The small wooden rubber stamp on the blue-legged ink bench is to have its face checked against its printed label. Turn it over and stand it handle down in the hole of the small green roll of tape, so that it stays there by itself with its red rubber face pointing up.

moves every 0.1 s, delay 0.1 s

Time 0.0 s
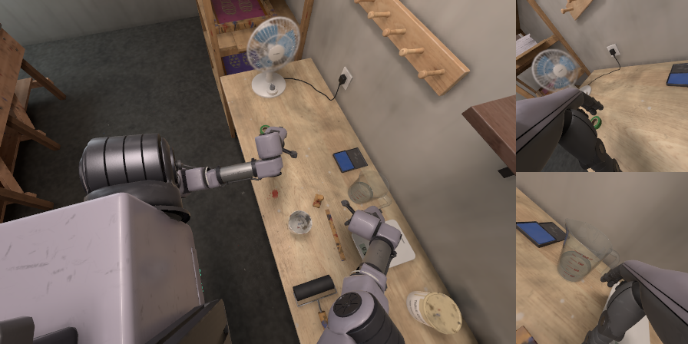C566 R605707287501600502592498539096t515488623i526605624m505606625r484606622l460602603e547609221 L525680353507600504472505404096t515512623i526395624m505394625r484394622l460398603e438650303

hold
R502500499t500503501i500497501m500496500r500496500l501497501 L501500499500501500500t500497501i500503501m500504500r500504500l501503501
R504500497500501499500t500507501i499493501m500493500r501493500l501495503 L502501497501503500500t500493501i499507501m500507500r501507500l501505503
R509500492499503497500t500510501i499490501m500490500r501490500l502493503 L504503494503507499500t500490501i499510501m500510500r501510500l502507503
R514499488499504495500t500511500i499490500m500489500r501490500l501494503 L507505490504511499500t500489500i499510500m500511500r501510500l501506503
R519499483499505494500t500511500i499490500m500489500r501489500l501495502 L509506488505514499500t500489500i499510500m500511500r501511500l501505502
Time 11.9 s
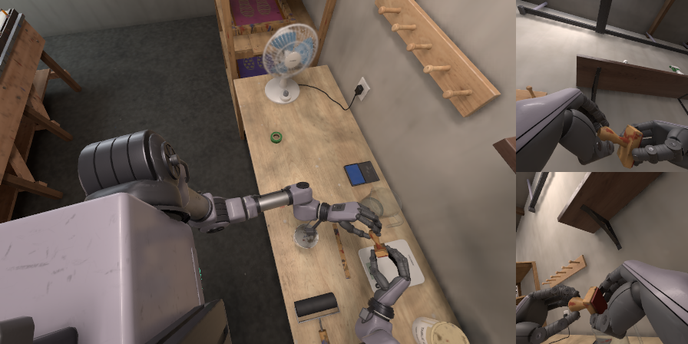C566 R594669266489521597581445521027t515525624i522566626m505567625r488559622l469561610e508654185 L587665279583517447464589473022t515474625i522438626m505438625r489445622l470443609e464656287

B505546565
B506552572
B506555575
B506557578
B505558581
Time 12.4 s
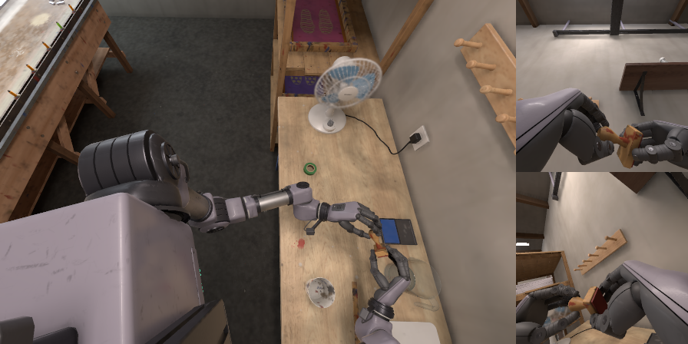C566 R592664269487521597581445523027t515525624i522566626m505567625r488559622l469561610e507650186 L585660281584517448465589472022t515474625i522438626m505438625r489445622l470443609e462652287

B505559582
R499500500 B505557580
B506554576
B505550571
B505546563
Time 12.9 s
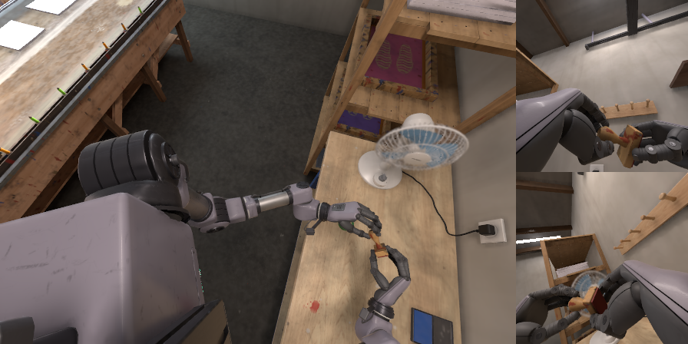C566 R592665269488521597581445522027t515525624i522566626m505567625r488559622l469561610e506650186 L584661282584517448465589472022t515474625i522438626m505438625r489445622l470443609e461652288

B505541557
B505535548
B504527538
B503519527
B501511516
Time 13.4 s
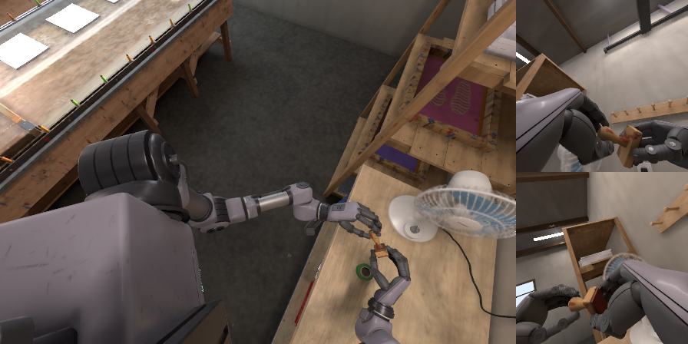C566 R595665260491521597581445519027t515525624i522566626m505567625r488559622l469561610e507651180 L588661273582517445464589474022t515474625i522438626m505438625r489445622l470443609e465652283

hold
hold
hold
hold
hold
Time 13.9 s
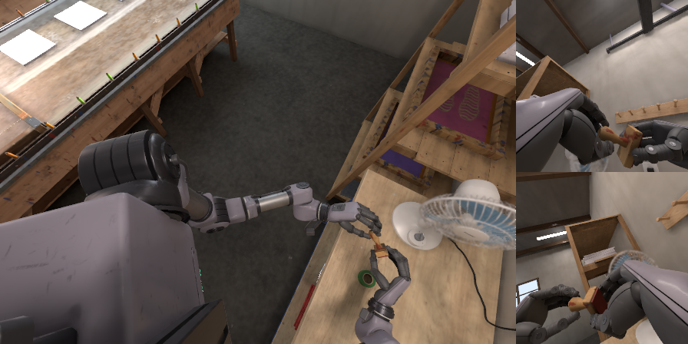C567 R597667258492521597582445518027t515525624i522566626m505567625r488559622l469561610e507653180 L590664271581517444463589474022t515474625i522438626m505438625r489445622l470443609e467655284

hold
Lt500492498i500506498
Lt500497499i500503499m500501499
Lt501500500i500499500m500499500
Lt501500500r500499500l500499500
Lt500501500i500499500r500498500
Li500499500m500498500l500498500
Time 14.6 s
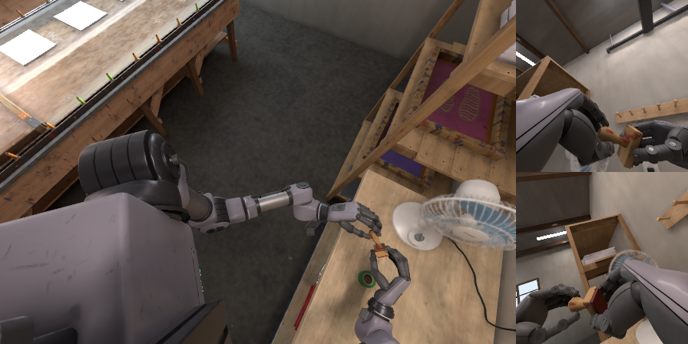C567 R597667258492521597582445518027t515525624i522566626m505567625r488559622l469561610e507653180 L590664271581517444463589474025t515477625i522436626m505437625r488443622l470442609e467655284

Lt500502500i500497500m500497500r500497500l499497500
Lt500505500i501494500m500494500r499493500l499493500
Lt500507499i501489499m500491500r499488500l497487500
Lt500507500i501490499m500490500r499484500l497488500
Lt500503500r499487500l498490500
Lt500499500l499493500
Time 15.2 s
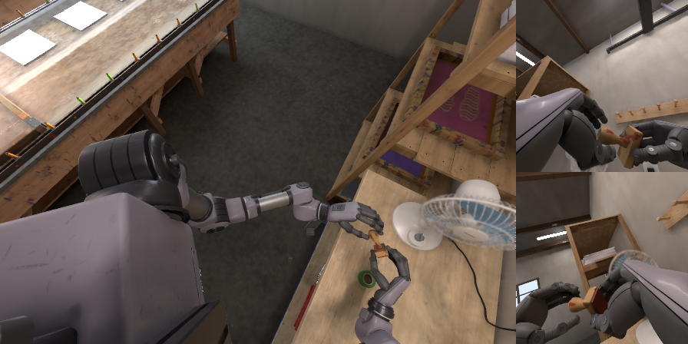C567 R596668258492521597582445518027t514525624i522566626m505567625r488559622l469561610e507653180 L590663271581517444463589474043t515484624i523425625m505426625r487429622l467429609e467655284

Ll499496500
R501500497 L498500501
R503501494499499499500 L495499503
R504504490497498496500 L490498507
R506506488495497493500 L487497509501501500500
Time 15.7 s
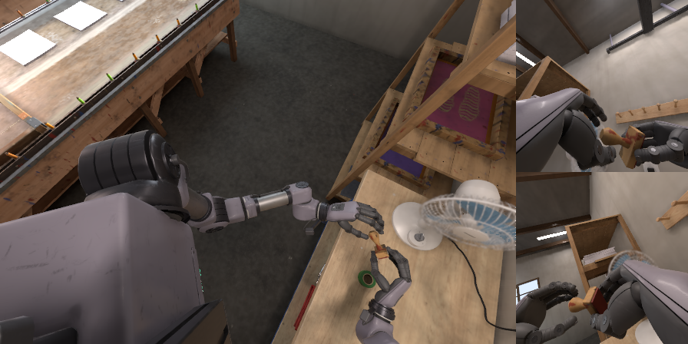C567 R597668256492523597581444520027t514525624i522566626m505567625r488559622l469561610e509653178 L588663272581517444463589474043t515482624i523424625m505424625r487424622l466424610e465655285

R506507489493496491500 L486497510503503499500
R506508490491494488500 L488497511505504498500
R506509493490493487500 L492498510506505497500
R506509494490493486500 L496499508508507496500
R505509495489493486500 L500499506510508496500
